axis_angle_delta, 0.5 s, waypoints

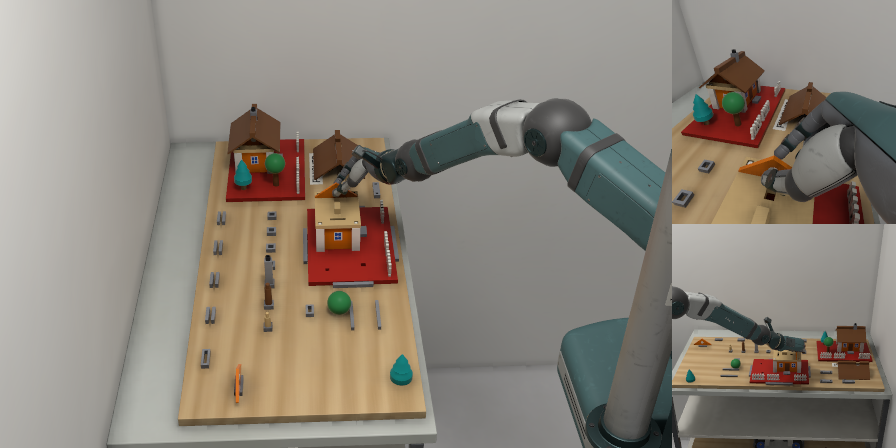R 714 486 118, 10 66 -75, 99 -11 3, 7, tips 15 31 124, 15 63 126, 6 44 74. Base. Camera -773 549 1118, 81 -3 -59, -4 -100 -1

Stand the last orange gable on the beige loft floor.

position: -1.2 0.5 3.6; rotation: -0.63 -0.32 0.70 2.8; gripper: 0.6; thumb: 0.0 0.1 0.0; index: 0.0 -0.1 0.0; middle: 0.0 0.0 0.0
base: 0.0 0.0 0.0
